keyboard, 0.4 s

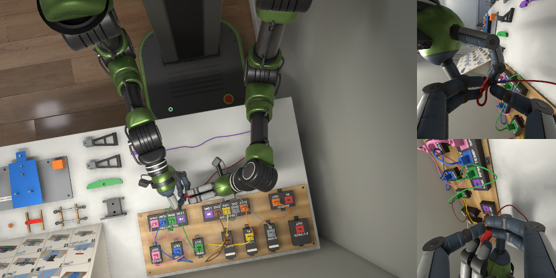R -63 1287 -73, 45 76 -47, 2 52 86, 3, tips 0 -10 128, 12 7 129, -12 13 132. L -54 1274 -72, -93 21 -30, 21 98 4, 9, tips 0 13 129, 12 -13 131, -12 -13 131. Base. Camera 1401, 0 100 8, 100 0 0

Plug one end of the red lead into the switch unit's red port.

R> x3 L> x9 thumb 0 -3 1 index 0 4 0 middle 0 -1 -1
